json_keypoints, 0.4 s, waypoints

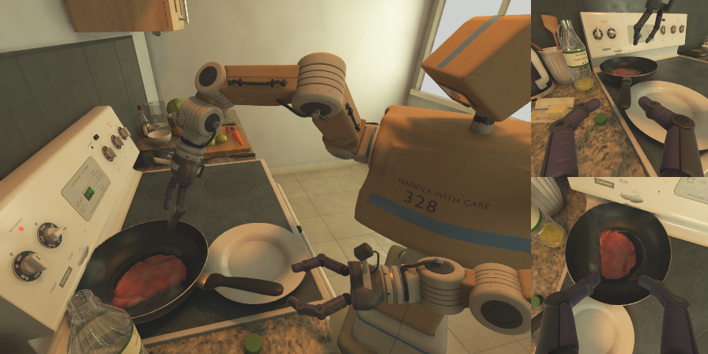R 445 -549 180, 37 -23 -90, -51 -86 0, 55, tips 0 -36 146, 0 36 147. L 425 -229 131, 35 -91 -24, -93 -36 0, 55, tips 0 36 146, 0 -36 146. Camera 723 -106 552, -72 -47 -51, -54 84 -1
{"right": {"points": [400.3, -521.6, 288.3, 464.3, -516.4, 180.1, 425.9, -581.0, 180.5], "thumb": [0.0, -36.2, 146.0], "index": [0.0, 35.5, 146.9]}, "left": {"points": [383.2, -120.4, 159.9, 390.0, -242.7, 131.2, 460.2, -215.6, 131.1], "thumb": [0.0, 36.3, 146.1], "index": [0.0, -35.6, 146.5]}}

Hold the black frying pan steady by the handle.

{"right": {"points": [396.3, -585.9, 186.5, 487.0, -574.3, 100.1, 453.6, -640.9, 89.0], "thumb": [0.0, -36.0, 145.7], "index": [0.0, 35.8, 147.0]}, "left": {"points": [391.7, -174.8, 125.0, 400.1, -296.9, 95.9, 470.2, -268.7, 95.7], "thumb": [0.0, 36.3, 145.7], "index": [0.0, -36.1, 146.7]}}
